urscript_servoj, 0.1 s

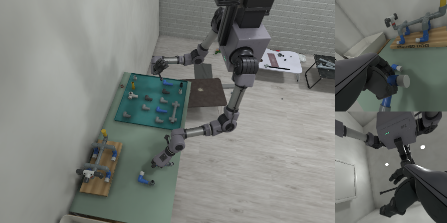R joints 16 1 76 143 -97 -144, 461 -22 411, 37 80 47, -74 -5 67, 73, tips 15 3 125, 25 91 126, 5 91 126, -11 40 66, -27 38 59. L joints 5 24 81 7 -48 38, 520 477 112, 13 -10 -99, -84 -54 -5, 26, tips 14 -28 123, 22 -67 126, 5 -71 128, -12 -43 55, -28 -41 51. Torso joints 586. Base. Camera 555 1012 1428, -9 -57 -82, -99 11 3
servoj([0.2758, 0.0175, 1.3326, 2.4951, -1.6919, -2.5104]) # right
rq_move(61) # right
set_thumb([0.015, 0.003, 0.125]) # right
set_index([0.025, 0.091, 0.126]) # right
set_middle([0.005, 0.091, 0.126]) # right
set_ring([-0.011, 0.040, 0.066]) # right
set_little([-0.027, 0.038, 0.059]) # right
servoj([0.0857, 0.4107, 1.4079, 0.1274, -0.8405, 0.6704]) # left
rq_move(185) # left
set_thumb([0.014, -0.028, 0.123]) # left
set_index([0.022, -0.067, 0.126]) # left
set_middle([0.005, -0.071, 0.128]) # left
set_ring([-0.012, -0.043, 0.055]) # left
set_little([-0.028, -0.041, 0.051]) # left
set_torso([0.586])
set_base([0.000, 0.000, 0.0000])

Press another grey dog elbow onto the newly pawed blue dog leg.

rq_move(62) # right
set_index([0.024, 0.091, 0.126]) # right
servoj([0.0675, 0.4383, 1.3908, -0.0140, -0.8089, 0.5908]) # left
rq_move(224) # left
set_thumb([0.016, -0.044, 0.119]) # left
set_index([0.021, -0.059, 0.124]) # left
set_middle([0.005, -0.061, 0.125]) # left
set_little([-0.028, -0.040, 0.051]) # left
